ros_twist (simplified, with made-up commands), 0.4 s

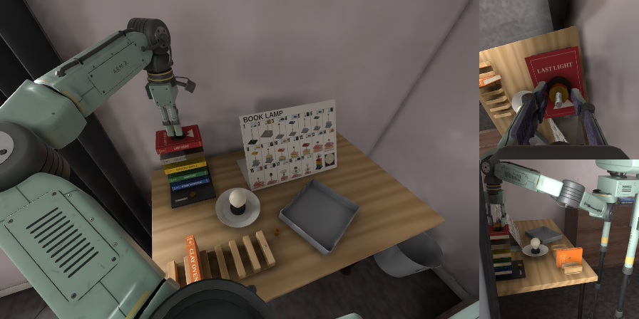R 781 -2 282, 0 0 -100, 97 -24 0, 43. Base. Head -20 44. Camera 233 -27 622, 68 -24 -70, -33 -94 0

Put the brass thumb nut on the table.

twist: {linear: {x: 0.000, y: 0.000, z: -0.002}, angular: {x: 0.00, y: 0.00, z: -2.07}}
gripper: {position: 0.043}
cmd_vel: {linear: {x: 0.000, y: 0.000}, angular: {z: 0.000}}
head: {pan: 0.00, tilt: 0.00}
